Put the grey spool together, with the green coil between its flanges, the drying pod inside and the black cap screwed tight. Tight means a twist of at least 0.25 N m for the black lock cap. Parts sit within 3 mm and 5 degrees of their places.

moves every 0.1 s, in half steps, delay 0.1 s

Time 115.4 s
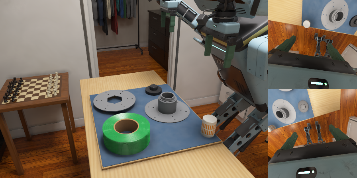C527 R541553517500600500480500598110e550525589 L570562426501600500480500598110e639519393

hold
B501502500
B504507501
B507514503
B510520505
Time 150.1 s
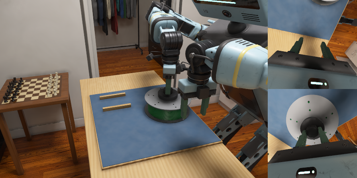C527 R536606455499600500527500596040e530537531 L550603403500600500597500526061e601550346

R500506500502606501500
R500506500502606501500
R500506500502604501500e521470489
R500506500502604501500e511484493
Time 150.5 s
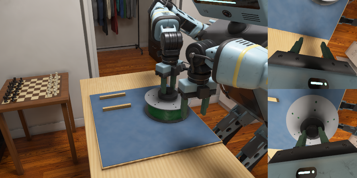C527 R536606455499600500587501549040e534531529 L550603403500600500597500526061e601550346

R500506500502606501500
R500506500502606501500e499500497
R500506500502604501500e498502499
R500506500502604501500e498504499
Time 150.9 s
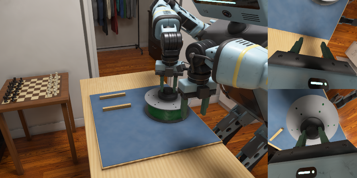C527 R536606455500600501596501473040e536528528 L550603403500600500597500526061e601550346

R500506500502604501500
R500506500502602501500e502496497
R500506500502600501500
R500506500502598501500e498502499
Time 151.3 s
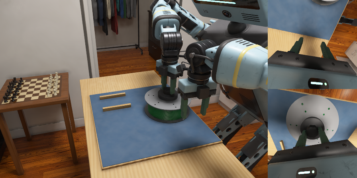C527 R536606455500600500551500414040e536528528 L550603403500600500597500526061e601550346

R500506500502600501500
R500506500502600501500e501500498
R500506500502600501500
R500506500503600499500e499502497
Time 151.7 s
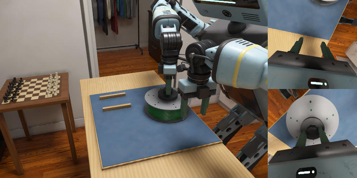C527 R536606455500600500480500402040e536527529 L550603403500600500597500526061e601550346

R500506500503600499500
R500506500503602499500
R500506500503578499500
R500506500503536499500
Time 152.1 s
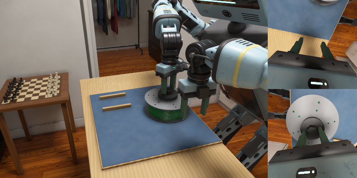C527 R536606455500600499418500443040e539524528 L550603403500600500597500526061e601550346

hold
hold
R500500500500500500500
hold
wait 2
